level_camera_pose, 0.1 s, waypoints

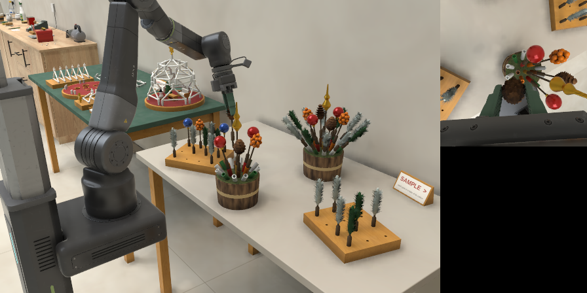R 25 470 1419, 19 95 -24, 23 -28 -93, 36. Base. Camera 756, -1 39 92, 100 3 0
R506617605519595476523472407036 B500500500

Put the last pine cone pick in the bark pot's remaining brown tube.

R508622601519595476523471407034
